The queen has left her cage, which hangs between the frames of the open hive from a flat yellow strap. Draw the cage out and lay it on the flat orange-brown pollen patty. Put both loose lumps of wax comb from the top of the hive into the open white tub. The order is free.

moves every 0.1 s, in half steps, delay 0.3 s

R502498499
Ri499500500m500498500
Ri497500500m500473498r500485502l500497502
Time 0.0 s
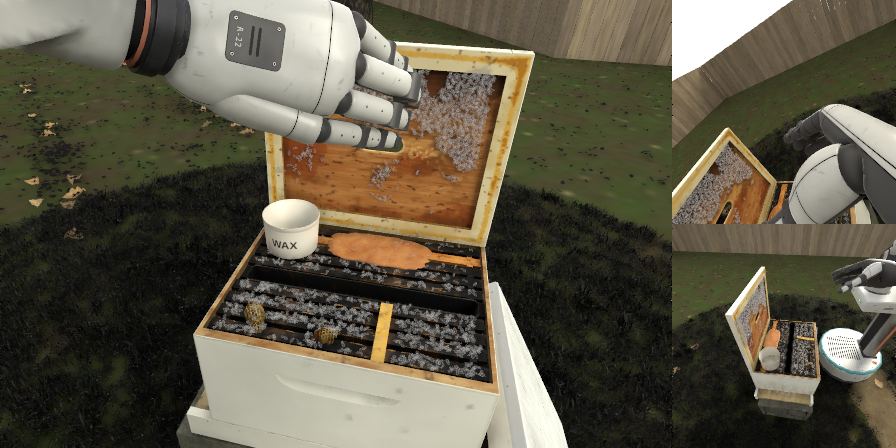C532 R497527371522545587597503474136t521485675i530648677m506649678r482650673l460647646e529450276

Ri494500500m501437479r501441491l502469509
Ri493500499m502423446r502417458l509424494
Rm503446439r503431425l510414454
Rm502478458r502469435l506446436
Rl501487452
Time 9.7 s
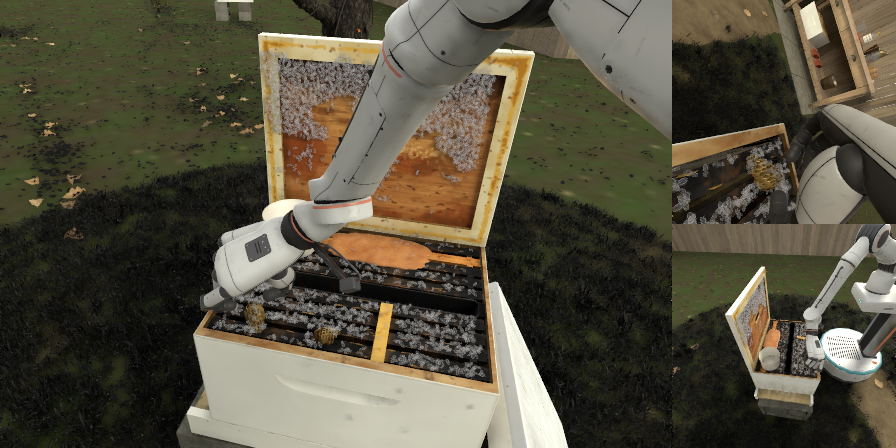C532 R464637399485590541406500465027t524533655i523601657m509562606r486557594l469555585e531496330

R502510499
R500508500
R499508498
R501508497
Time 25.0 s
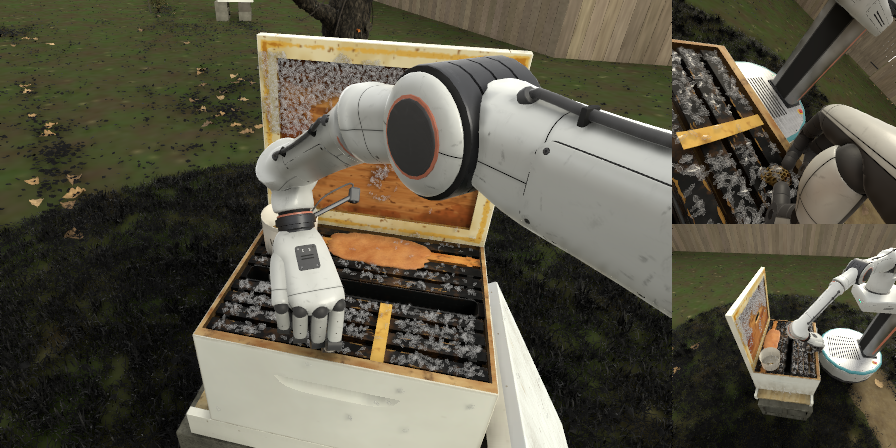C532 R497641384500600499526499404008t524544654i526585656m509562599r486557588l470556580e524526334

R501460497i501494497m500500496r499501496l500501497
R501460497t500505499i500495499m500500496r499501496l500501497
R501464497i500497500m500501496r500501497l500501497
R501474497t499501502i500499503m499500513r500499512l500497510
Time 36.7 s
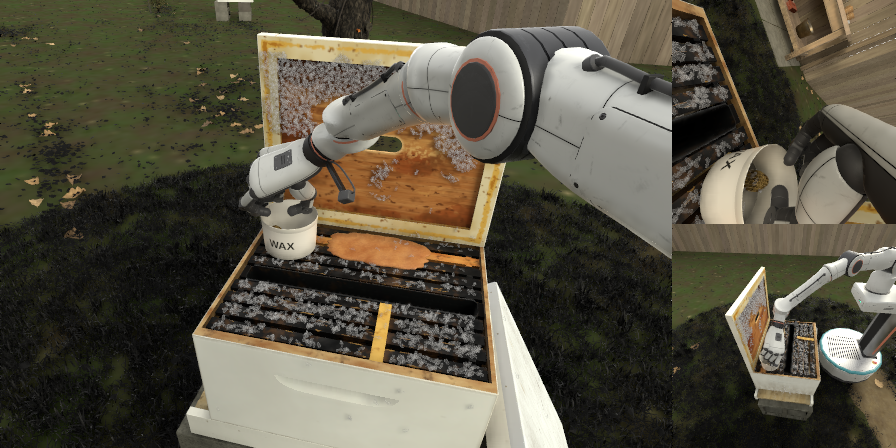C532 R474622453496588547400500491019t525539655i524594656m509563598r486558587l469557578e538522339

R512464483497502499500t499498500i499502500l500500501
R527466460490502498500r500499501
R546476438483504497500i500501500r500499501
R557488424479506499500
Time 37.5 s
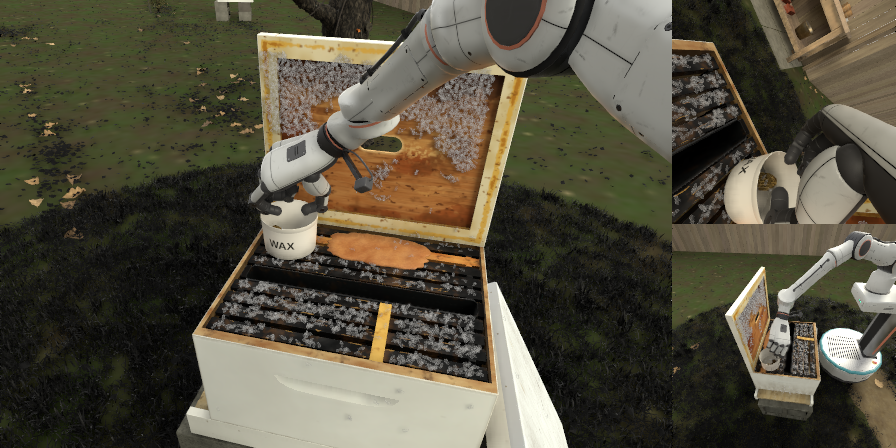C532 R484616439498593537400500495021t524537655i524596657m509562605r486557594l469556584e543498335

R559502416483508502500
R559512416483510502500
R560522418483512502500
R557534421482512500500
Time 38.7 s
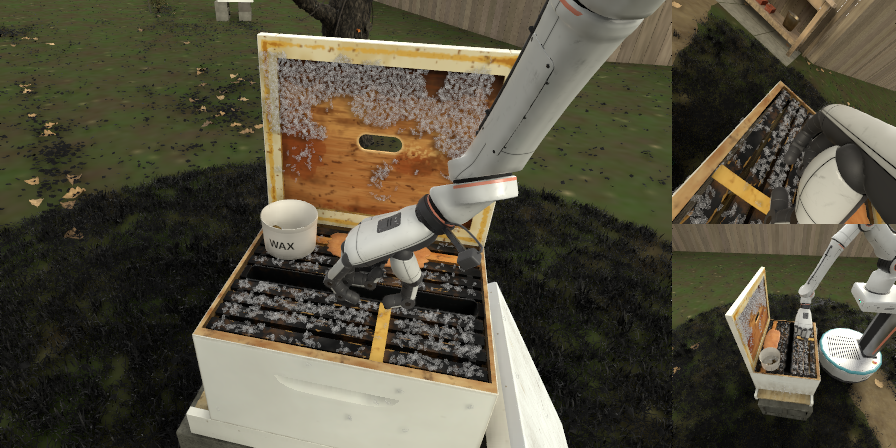C532 R520632389499600504402499520021t524537655i524596657m509562605r486557594l469556584e559480329

hold
hold
hold
R500502500
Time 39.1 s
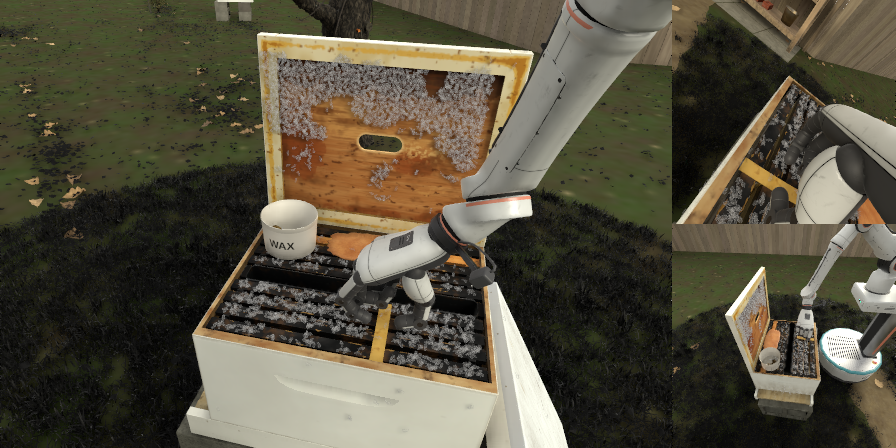C532 R523635385500600500403500523021t524537655i524596657m509562605r486557594l469556584e560481330

R499506503
R499508503500498500500
R499508503
R501508502
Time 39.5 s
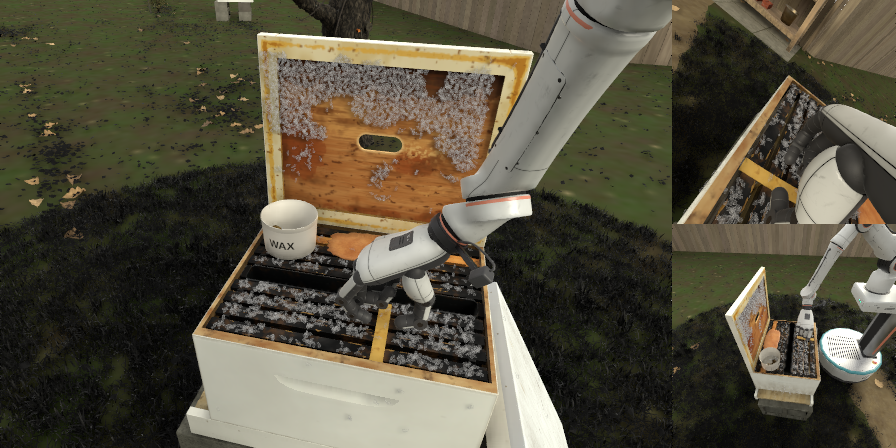C532 R523635385500600500403500523021t524537655i524596657m509562605r486557594l469556584e560481330

R500508500
R502510499
R501510497
R502508499
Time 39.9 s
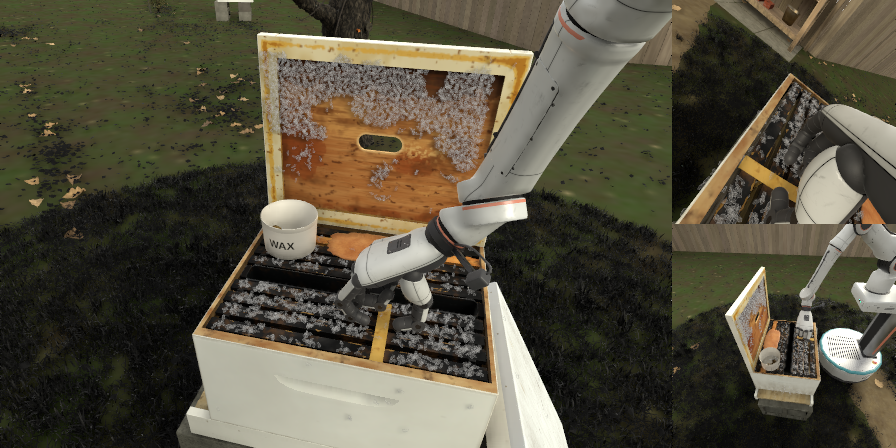C532 R523637386500600500402500522021t524537655i524596657m509562605r486557594l469556584e560483332

R502508499
R502510499
R501510497
R499508498
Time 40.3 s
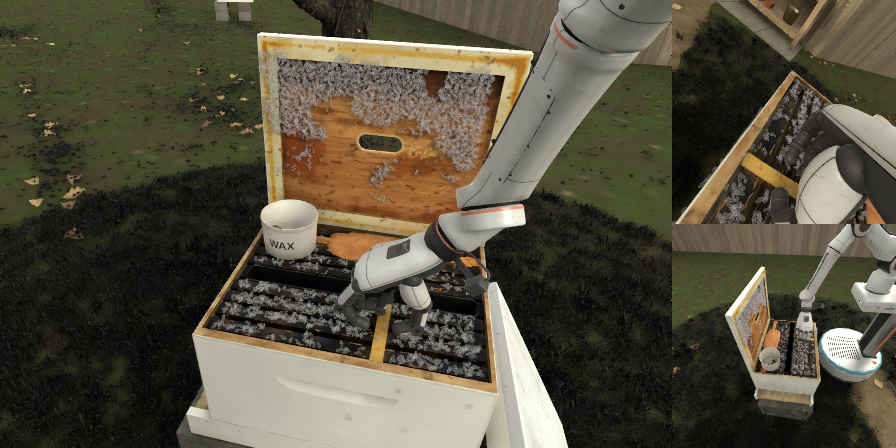C532 R523640386500600500402500522021t524537655i524596657m509562605r486557594l469556584e560485333

R499508498
R502510499
R501498497
hold
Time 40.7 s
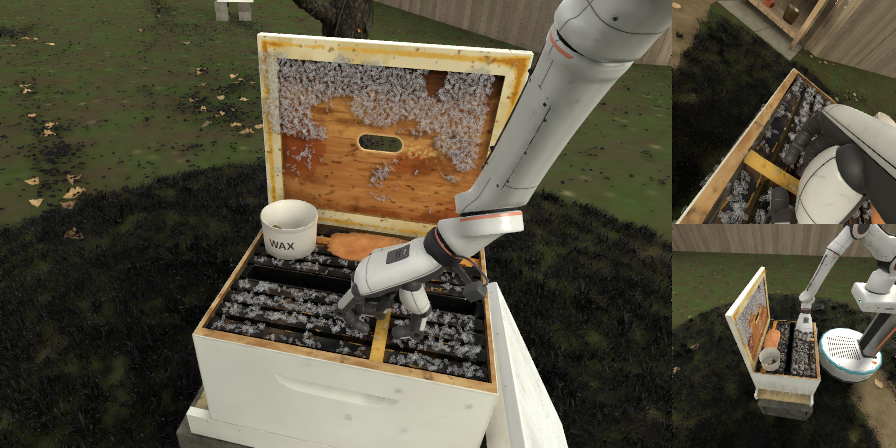C532 R522642386500600500402500522021t524537655i524596657m509562605r486557594l469556584e559487334

Ri499501501
R502498499
hold
hold
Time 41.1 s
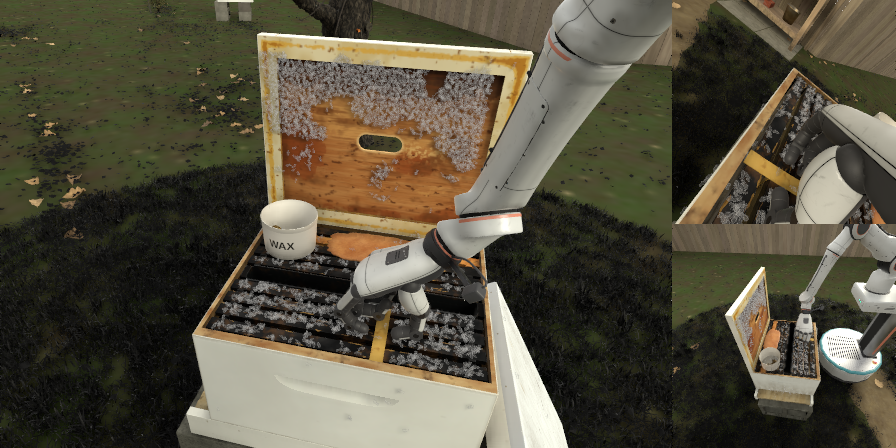C532 R522643386500600500402500522021t524537655i524596657m509562605r486557594l469556584e559487334

hold
R502500499t500503500i500497500
Rt501505500i501495500
Rt501505500
Ri500495500
Ri500495500
Rt500501500i500495500
Rt500502500i501495500
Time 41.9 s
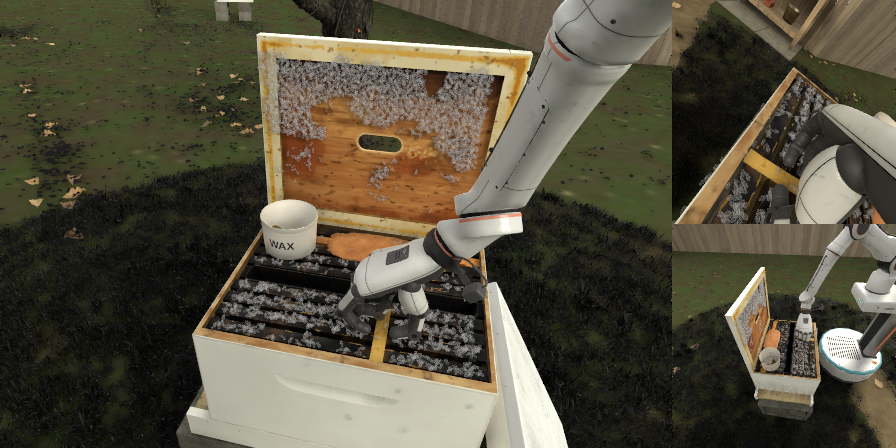C532 R522643386500600500402500522014t524541655i525592656m509562605r486557594l469556584e560487334

Rt500503500i501495500
Rt500504500i501495500
R501498497t500504500i500495500
Rt500504500i500496500
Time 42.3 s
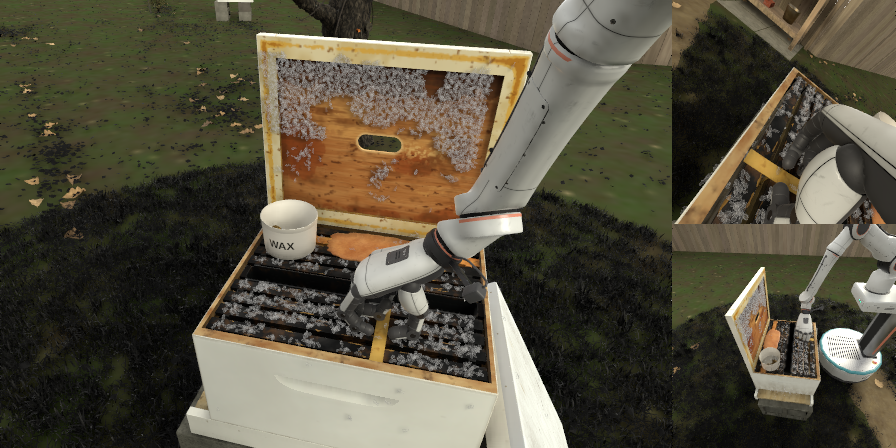C532 R522643386500600500402500522009t525543655i525586656m509562605r486557594l469556584e559487334

Rt500501499i500499499
Rt500502498i500497498m500500498r500501498l501500498
R502494499t501504498i501495498m500500496r500501497l501500497
R503488501i501496499m500500496r500501496
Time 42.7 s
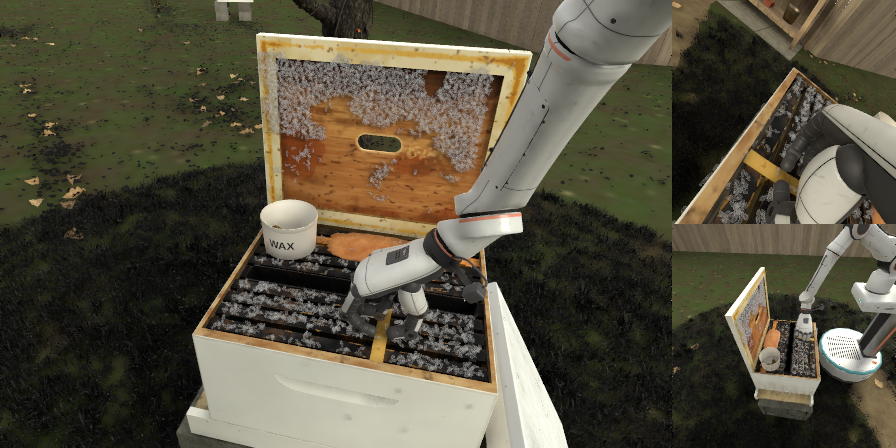C532 R522643386500600500402500522004t524547655i526582657m509562605r486557594l469556584e559487334

R501486502i501496499m500500497r500500497l500500498
R502486504t500505498i501495498m500500497r500500497l500501498
Rt500506498m500500497r500501497l500501498
Ri501494497m500500497l500501498
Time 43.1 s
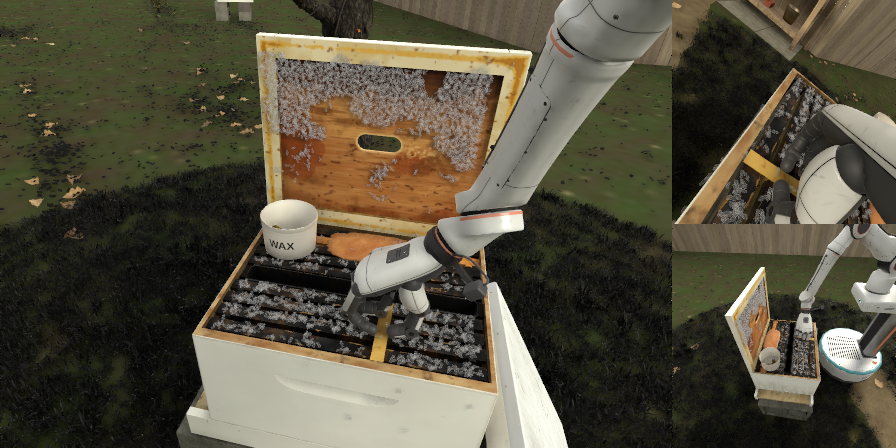C532 R523641386500600500402500522004t525547655i526582657m509562601r486558590l470556581e560486333

Rt500507497r499501498l501500498
hold
R501496502i501493496m500500498r500500498l501500498
R500492500
R500488500t500508497i501492496r500501498
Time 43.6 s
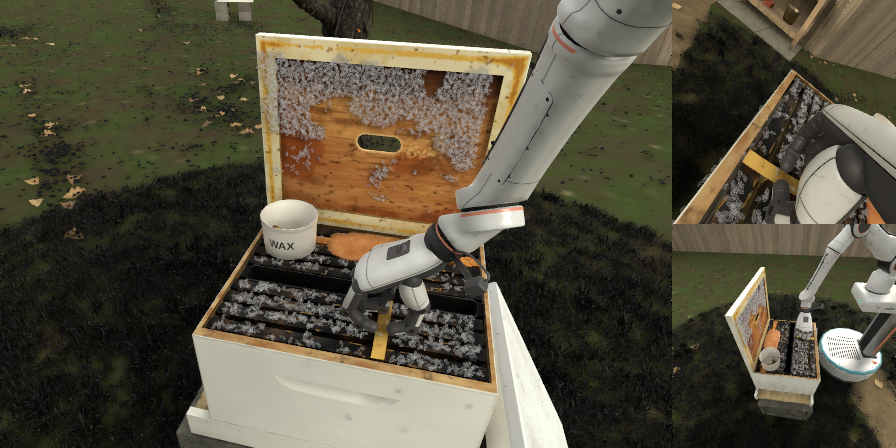C532 R523640387500600500402500522004t525547655i526582657m509562597r486559586l470557578e560486333

R501486502
R503486501t500510496i501491495m500501498r499501498l500501499
R503486501
R502498499
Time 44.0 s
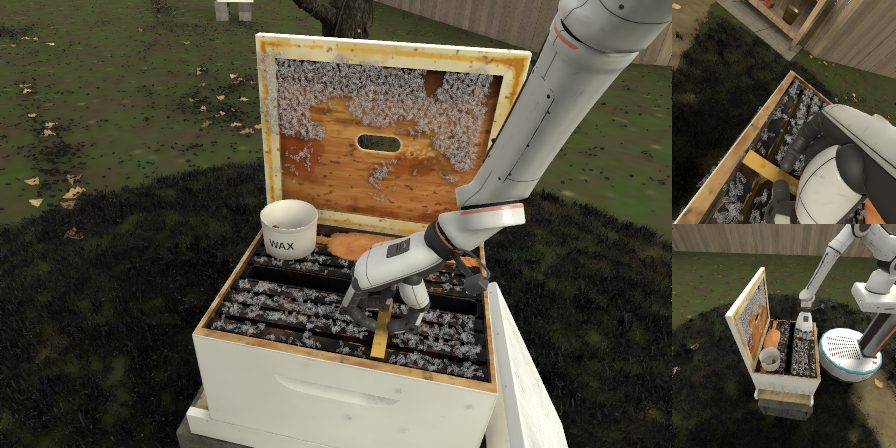C532 R523639387500600500402500522004t525547655i526582657m509562595r486559584l470557577e560484332

hold
R500498500
hold
Rt501511495i502490495m500500498r500501498l501500499
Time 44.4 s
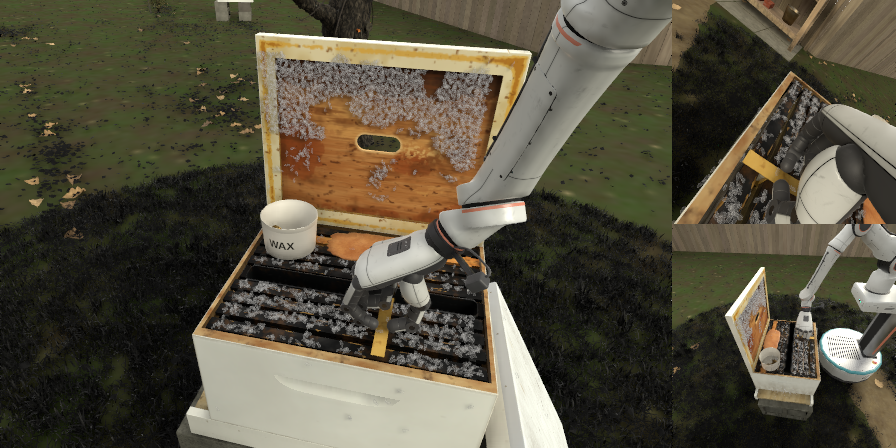C532 R523638387500600500402500522004t525547655i526582657m509563593r485559583l469558576e560484332

hold
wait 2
R502498499504500500500
R501496497t501512494i502489494l500500499
Rt501511495i502490495
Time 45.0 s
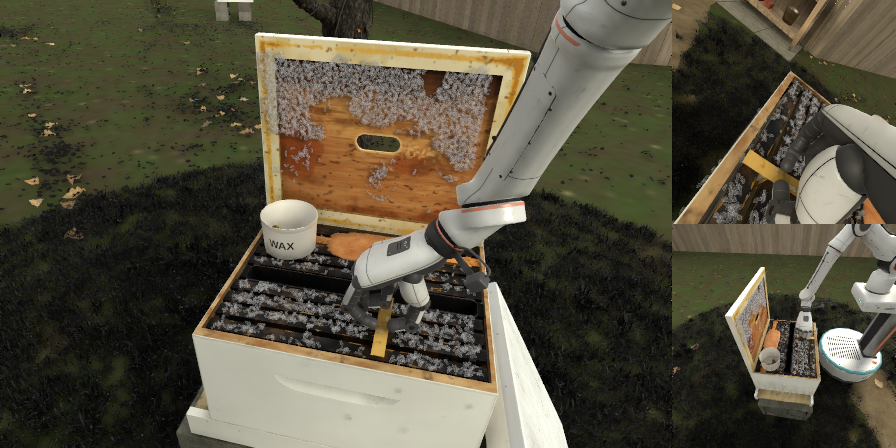C532 R523638387500600500402500522004t525547655i526582657m509563592r486560582l469558575e560484332

R501494497t500508496i501493496
Rt500504498i501495498m500500502r500500501l501500501
R501494497i501496498m500499504r500499503l501499503
Rm500499505r500499504l501499504
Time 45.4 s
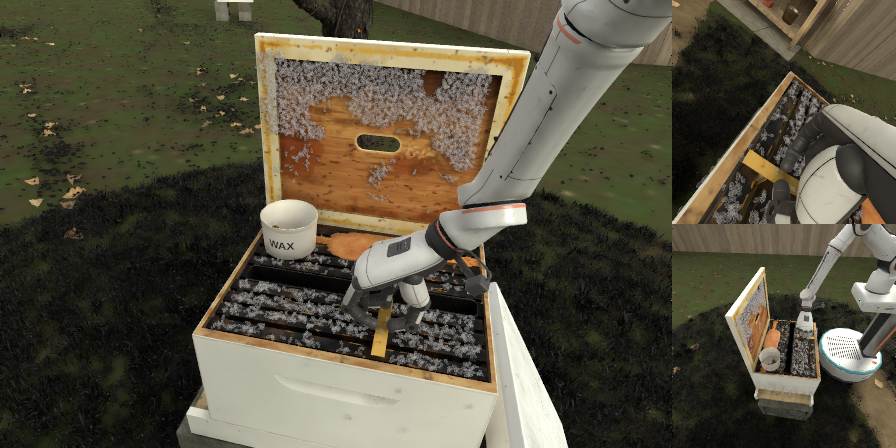C532 R523638387501600502402500522004t525547655i526582657m509563592r486560581l469558574e560483332

R501494497
R500492500t500506497i500494497
R501498497
R501496497t500507496i501493496m500500499l501500499
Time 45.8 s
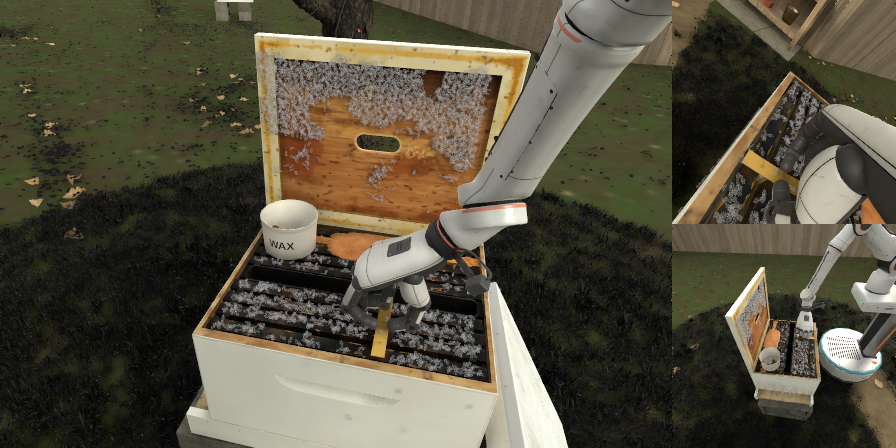C532 R523638386500600502402500522004t525547655i526582657m509562596r486559585l469557578e560483331

hold
Rt501509496i502492496m500501498r500500499
hold
Rt501510495i502491495m500501498r500500498l500501499
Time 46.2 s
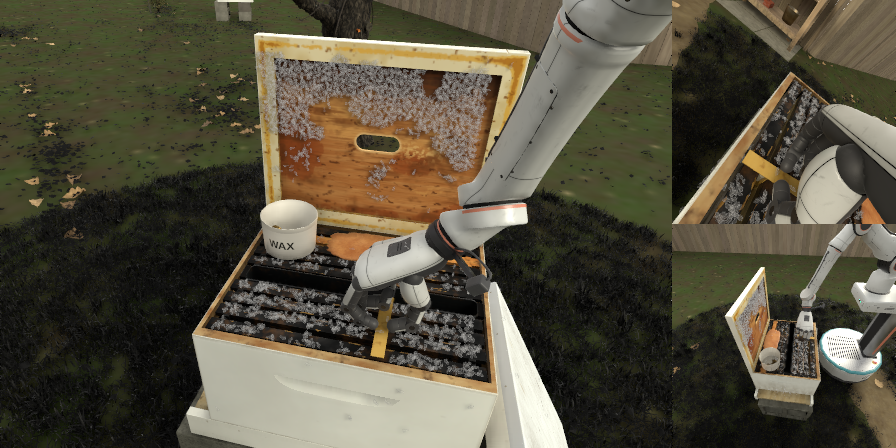C532 R522638386500600502402500522004t524547655i526582657m509562595r486559585l470557577e560483331

hold
R501498497t500511495i501490495m500500498r500501498l500501498
R501500497
R501502497499500498500t501512494i502489494m500500498r500501498
R500500496
R499498494498500501500t501513493i502488493m500501498r499501498l500501498
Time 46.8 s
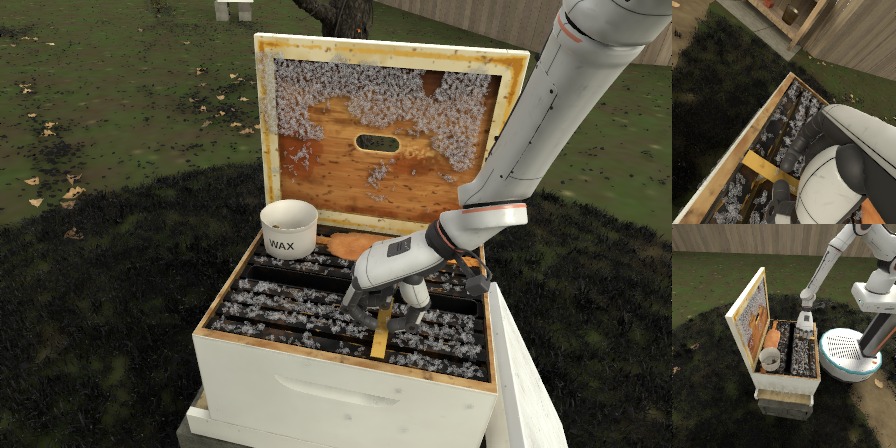C532 R522638386500600502402500522004t524547655i526582657m509563593r486560583l469558575e560483331

hold
R501498493
hold
Rt502514494i503487493m500500499r500501499l501500499
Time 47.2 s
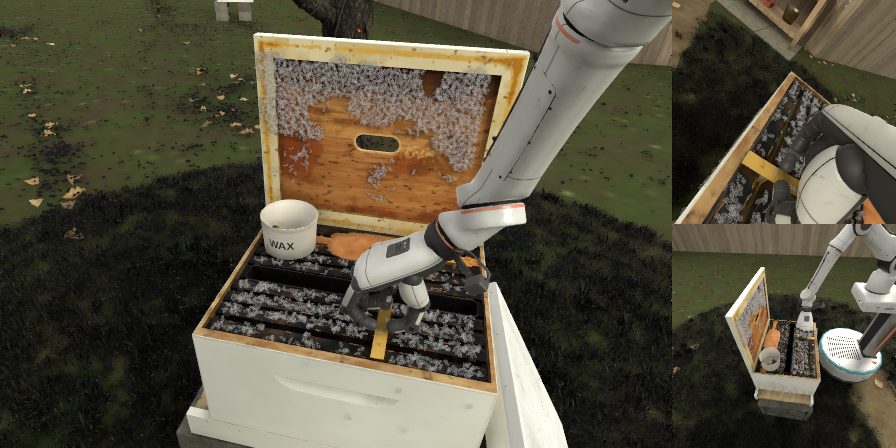C532 R522638386501600501402500522004t524547655i526582657m509564591r485561581l469559573e559483332

hold
R502500499
R501500502
R501498502502500499500
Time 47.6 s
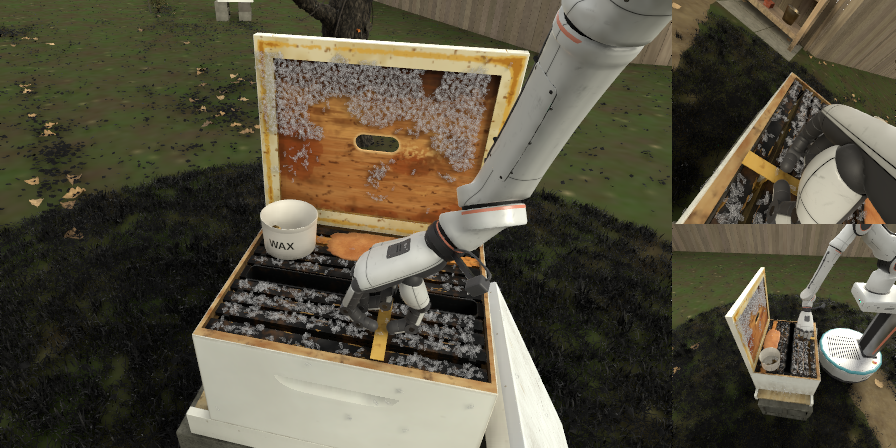C532 R522638385501600501402500522004t524547655i526582657m509564590r485561580l469559572e559483331

R502496504
hold
hold
hold
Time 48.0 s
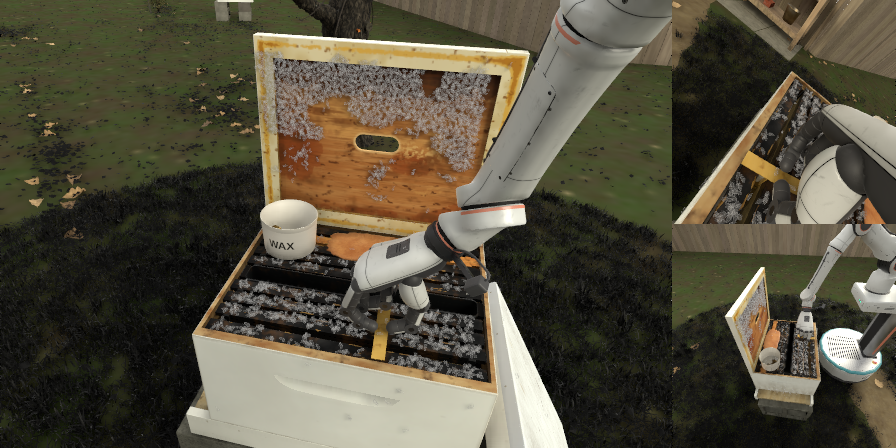C532 R522638386501600502402501522004t524547655i527581657m509564589r486561580l469559572e559483332

R501488497
R501478497
R501462497
R501450497
R501436497
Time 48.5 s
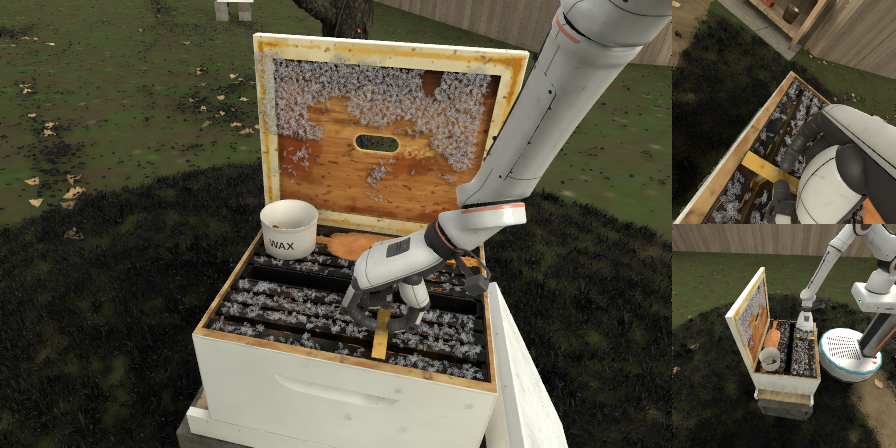C532 R522637386501600502402501522004t524547655i527581657m509564589r486561580l469559572e559482331

R500428496
R500422500
R501428506499500503500
R506456535504504513500
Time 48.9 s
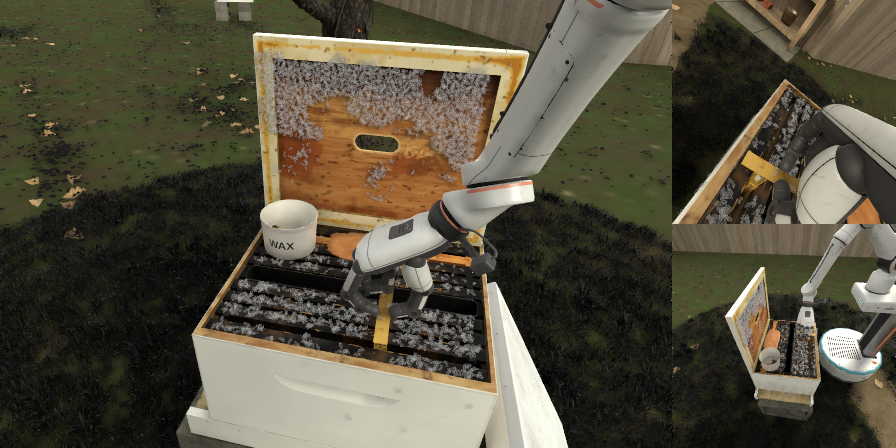C532 R522626386501600502402500522004t524547655i527581657m509564589r486561580l469559572e560473324

R511486564509508524500
R512504572513510531500
R511508568516510532500
R510508562518512533500
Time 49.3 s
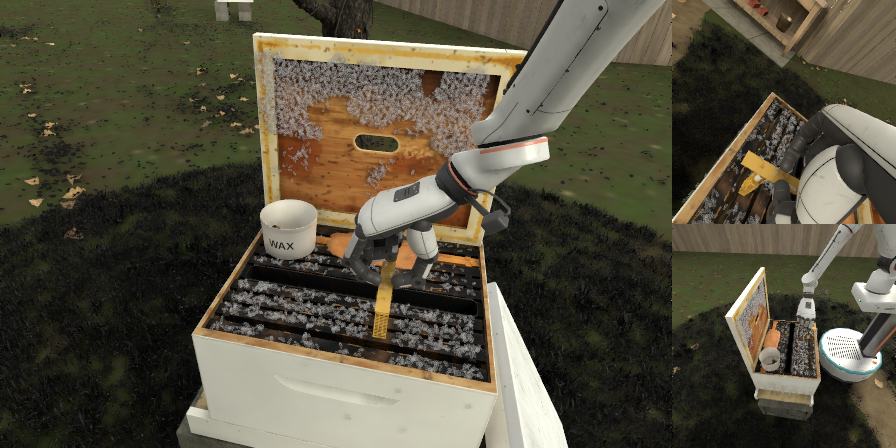C532 R523613391495600505403494524004t524547655i527581657m509564589r486561580l469559572e563470322

R511508559522512532500
R510508557525512528500
R509510556527514525500
R510510553530516521500t503514493r500500499
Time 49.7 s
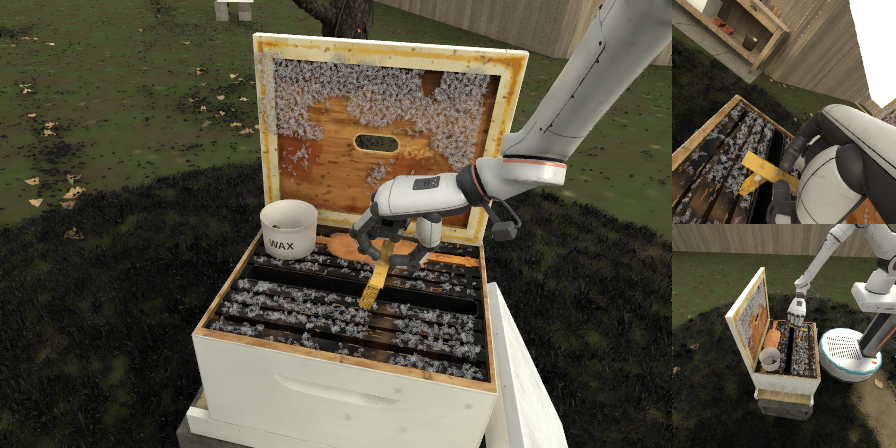C532 R523614407472595517410469529004t524547655i527581657m509564589r486561580l469559572e570481330

R510510553532516520500
R508510554533516517500
R508512554534516515500
R508512554534516510500
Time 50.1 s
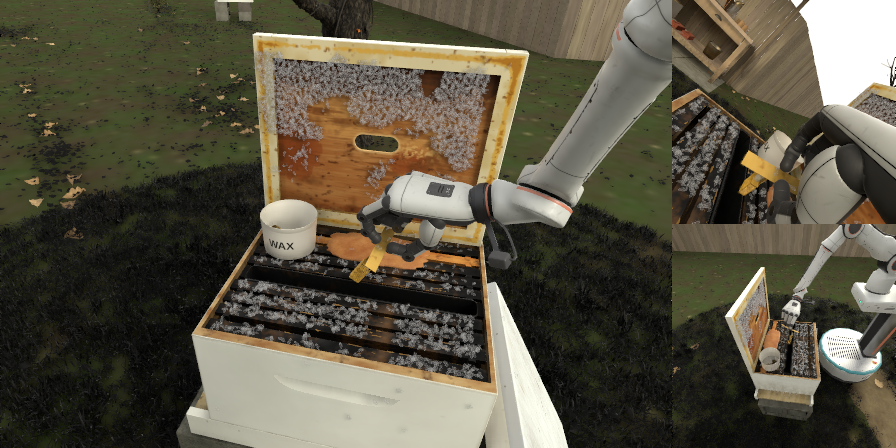C532 R524616420460583538420448529004t524547655i527581657m509564589r486561580l469559572e574492336

R507514556535516508500
R506516555534516506500
R507518546530514503500
R504520531521510501500
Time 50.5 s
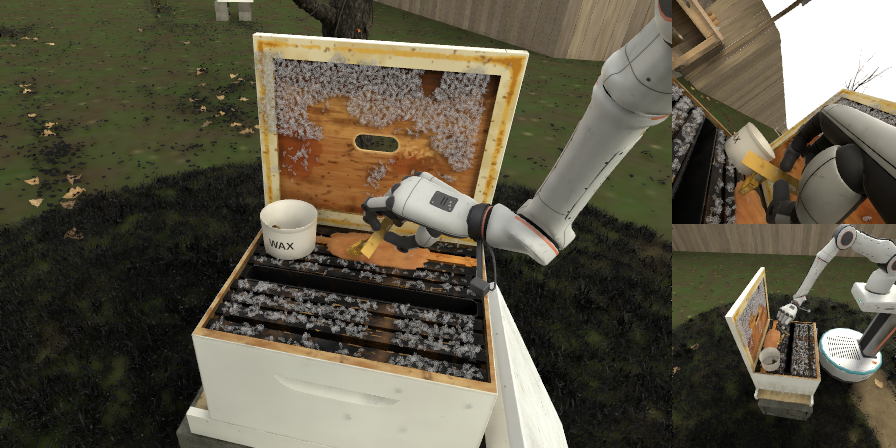C532 R525617433458568561428434523004t525547655i527581657m509564589r486561579l469559572e574505340

R502522517
R503514505504502500500
hold
hold
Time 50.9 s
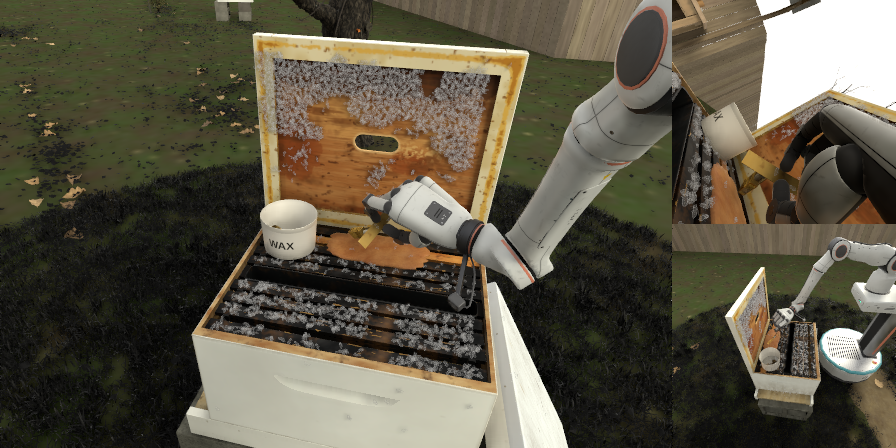C532 R526621443462555574431429517004t525547655i527581657m509564589r486561579l469559572e573516343

hold
hold
R502498495
R504500494
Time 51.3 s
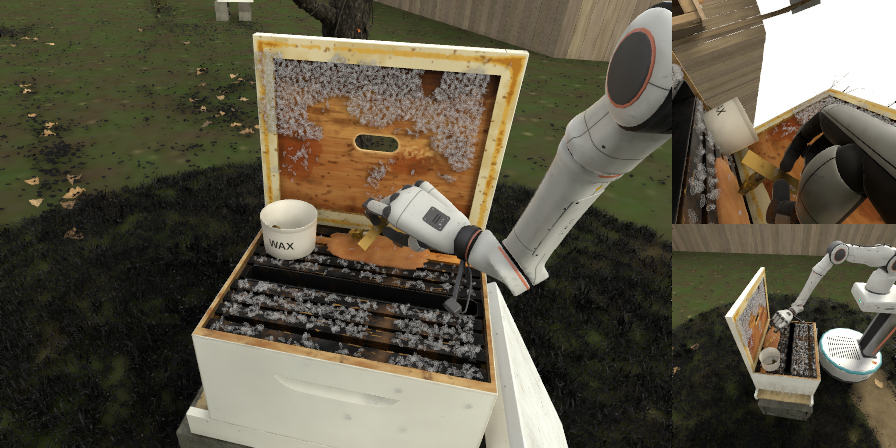C532 R527622444462554575431429516004t525547655i527581657m509564589r486561579l469559572e573517343

R504504494
R503508496
R502498499
hold
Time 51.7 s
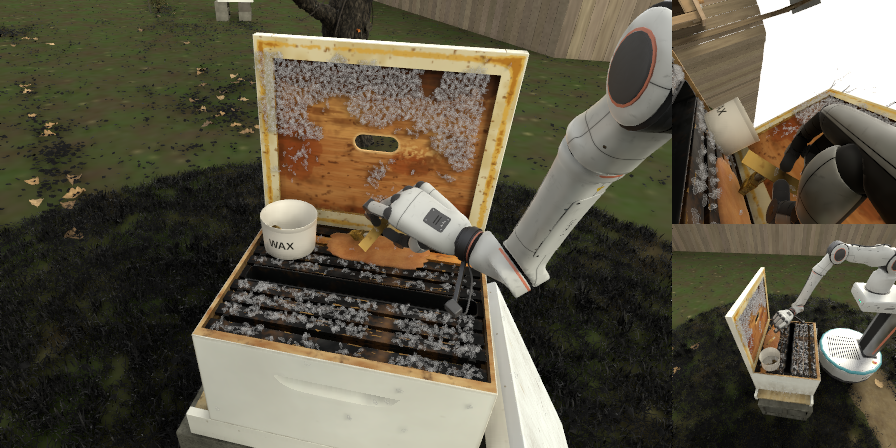C532 R527623443462554575431429516004t525547655i527581657m509564589r486561579l469559572e573518343

R499494498
hold
hold
Rt502514493i501488494
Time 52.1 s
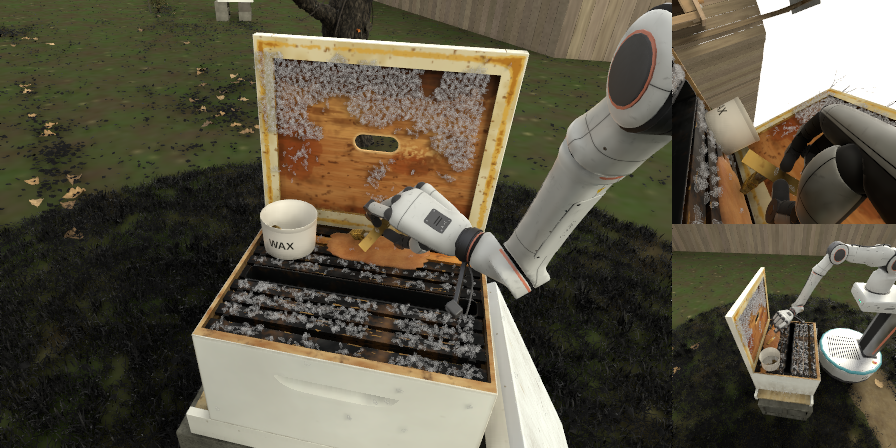C532 R527623443462554575431429516004t525547655i527581656m509564589r486561579l469559572e573518343

Rt502513494i501489495
Rt501506498i501495498
Rt500499500i501500500
Ri501501500
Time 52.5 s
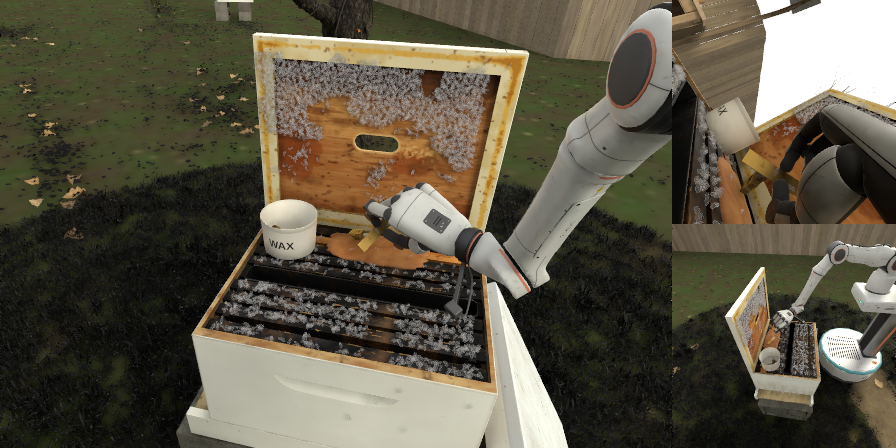C532 R527623443462554575431429516004t525547655i526581657m509564589r486561579l469559572e573518343

Rt500498500i500502500
Rt500497500i500503500
Rt500495500i500504500
Rt499492500i498511500m500498507r500497504l501498505
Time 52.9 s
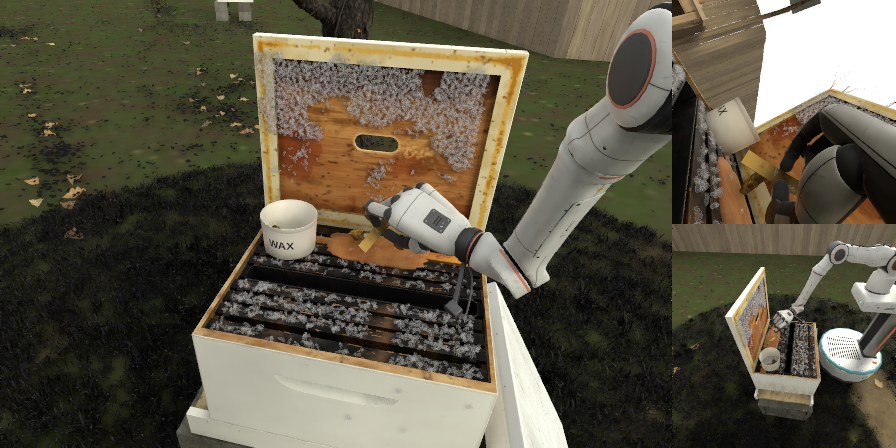C532 R527623443462554575431429516006t525546655i527582657m509564589r486561579l469559572e573518343

Rt499495500m500499508r500496506l500498505
Rm500500508r500499507l501497508
Rt500500499m499500508r500499504l500499505
Rm499499507r500500503l500500504
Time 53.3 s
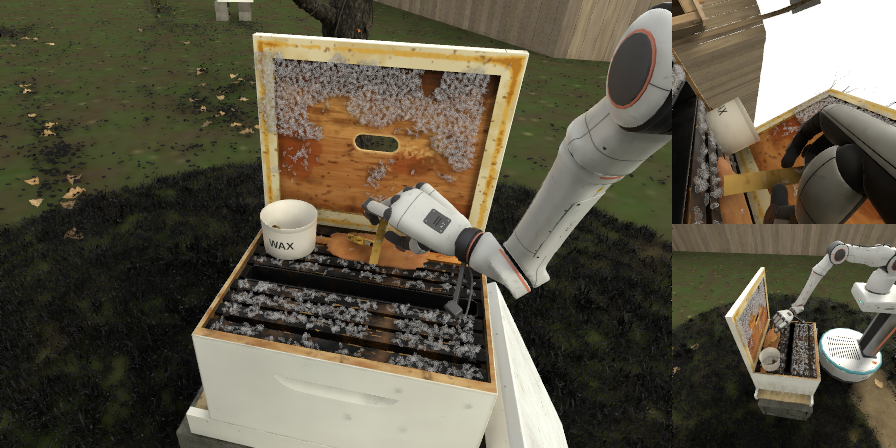C532 R527623443462554575431429516017t525539655i525592657m509562595r486558583l469557576e573518343

Ri499500500m500499505r500500503l501500502
Rm500500503r500500503l501500502
Rr500500503l501500502
R507496492r500500503l500500502
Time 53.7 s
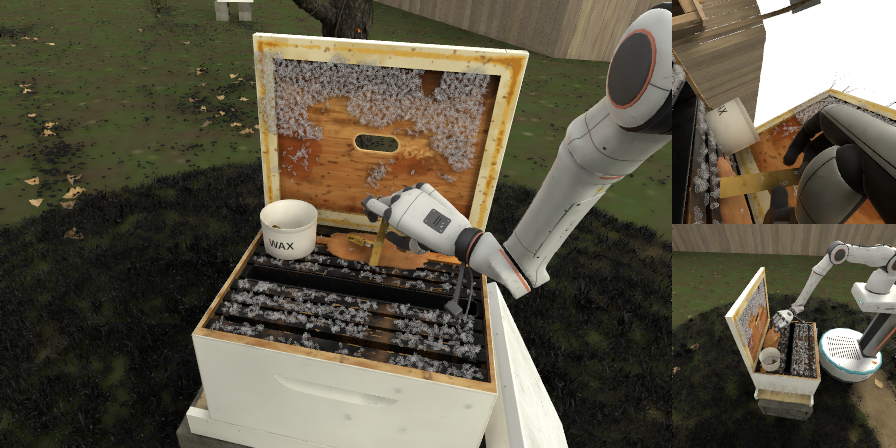C532 R527623443462554575431429516018t525538654i525594657m509562604r486558589l469556581e573518343

R514496482r500500503
R521496474r500499502l501499501
R525494470
R525480474
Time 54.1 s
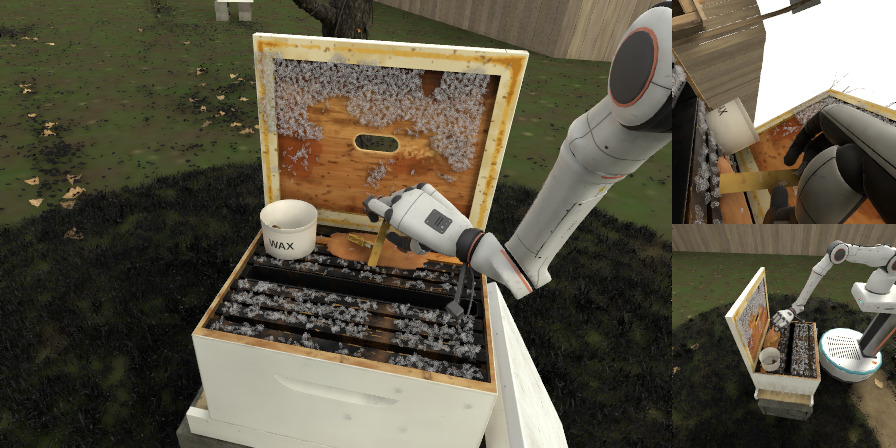C532 R528623441462554575431429516018t525538654i524594657m509562605r486558592l469556584e574517343

R519468480
R511472486
hold
hold
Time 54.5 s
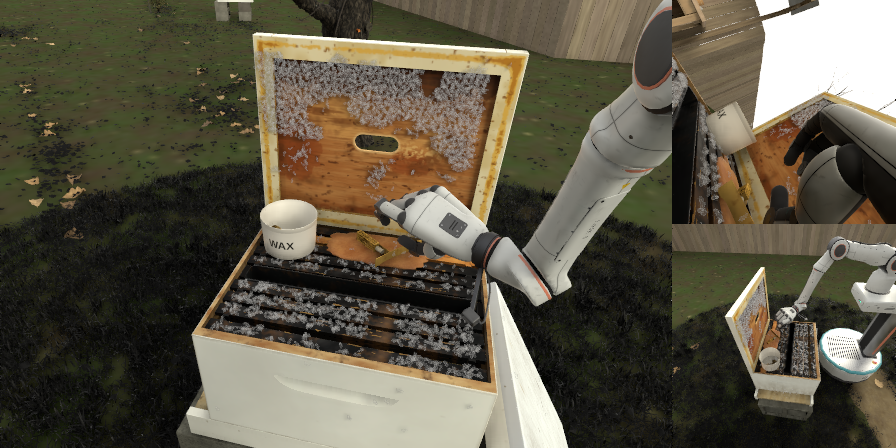C532 R533619436462554575431429516018t525538654i524594657m509562605r486557593l470555584e577511342

hold
hold
R501480497
R503458496t499498500i500503499
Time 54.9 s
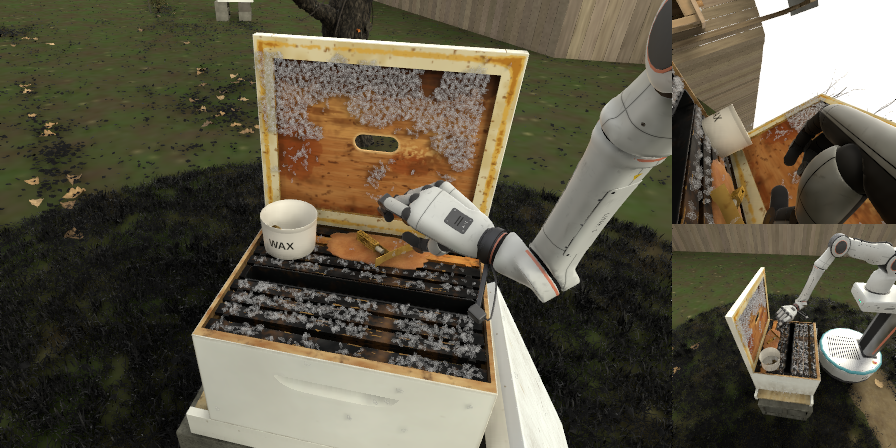C532 R534618435462554575431429516018t525538654i524594657m509562605r486557593l470555584e578510341

R505438493t499494500i500506499
R511428486
R519424475i499503500
R528428466
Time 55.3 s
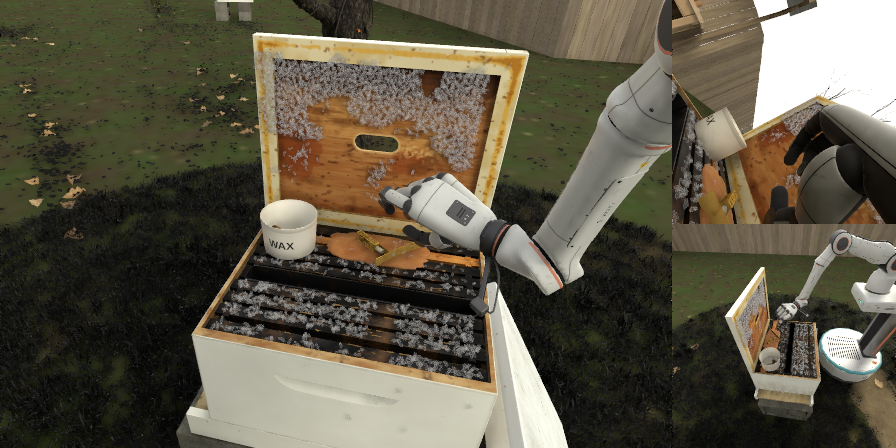C532 R534610435463554575431429517022t524536654i524597656m509562605r486557593l470555584e578503339

R535440461
R535452463
R526466472
R515478481
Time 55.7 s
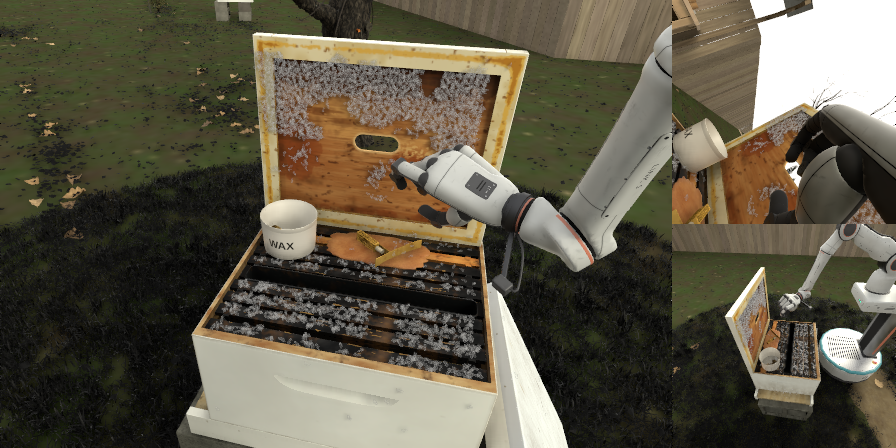C532 R540595428463554575431429517027t524533654i523600656m509562605r486557593l470555584e581488333

R506490490
hold
hold
hold
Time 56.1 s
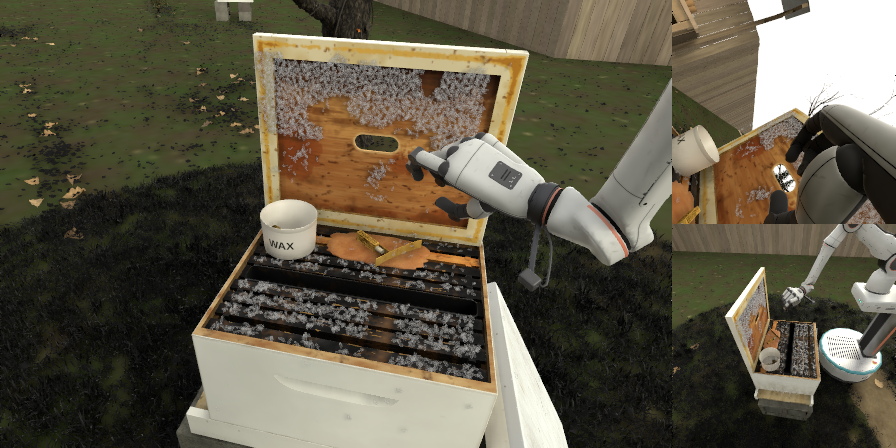C532 R544590424463554575431429516027t524533654i523600656m509562605r486557593l470555584e583483329

hold
hold
hold
hold
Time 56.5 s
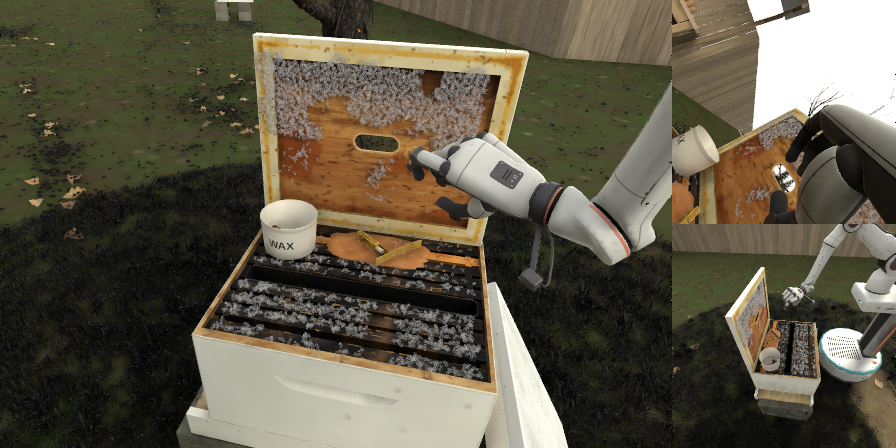C532 R544590424462554575431429516027t524533654i523600656m509562605r486557593l470555584e583483329

hold
hold
hold
hold
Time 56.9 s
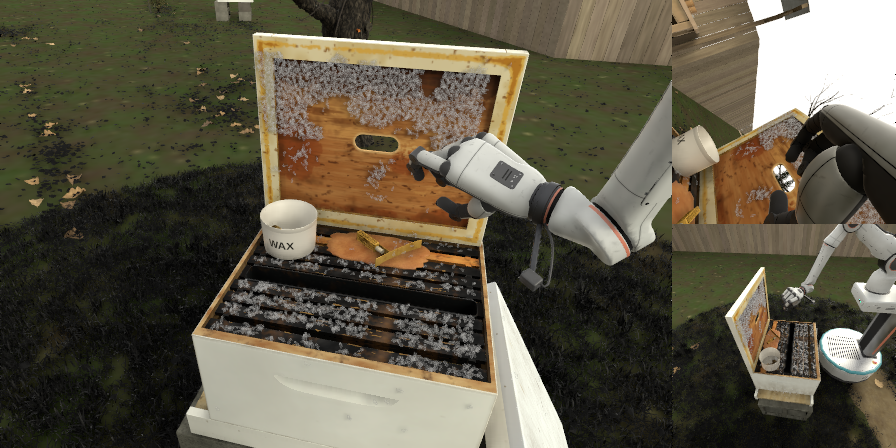C532 R544590424462554575431429516027t524533654i523600656m509562605r486557593l470555584e583483330

hold
hold
hold
hold
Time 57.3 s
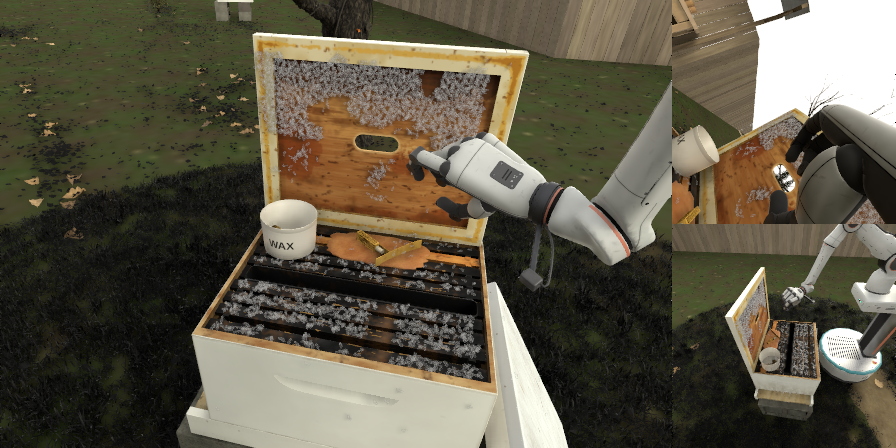C532 R544590424462554575431429516027t524533654i523600656m509562605r486557593l470555584e583483330

hold
hold
hold
